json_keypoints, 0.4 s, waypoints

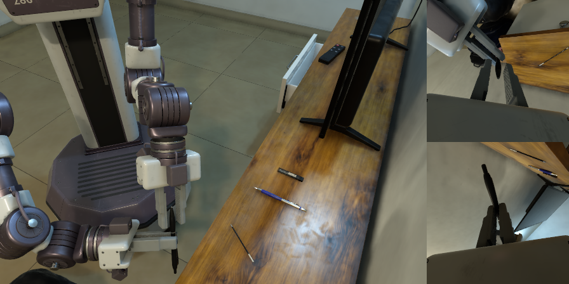R 566 158 111, 24 97 0, -80 20 -56, 8. L 546 149 137, 54 -13 -83, -18 95 -27, 26. Camera 864 140 664, -68 20 -70, 28 96 0
{"right": {"points": [537.7, 41.2, 110.7, 577.8, 154.9, 118.7, 555.0, 160.6, 102.8]}, "left": {"points": [481.8, 165.0, 236.7, 542.3, 170.4, 130.7, 550.4, 127.3, 142.9]}}

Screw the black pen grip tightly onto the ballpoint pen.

{"right": {"points": [538.1, 41.0, 111.0, 574.7, 155.6, 116.9, 558.9, 159.5, 105.1]}, "left": {"points": [462.5, 170.4, 273.6, 519.7, 175.3, 165.8, 532.4, 134.0, 180.3]}}
